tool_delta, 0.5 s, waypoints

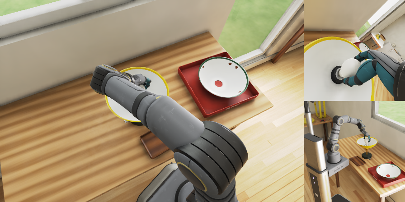R -43 588 350, -1 100 0, 75 0 66, 52, tips 12 7 104, 20 72 105, 5 71 105. Base. Camera 797, 1 88 47, 100 -1 0

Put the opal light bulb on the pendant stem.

R501499501499500626485t503517498i499493500m500491499
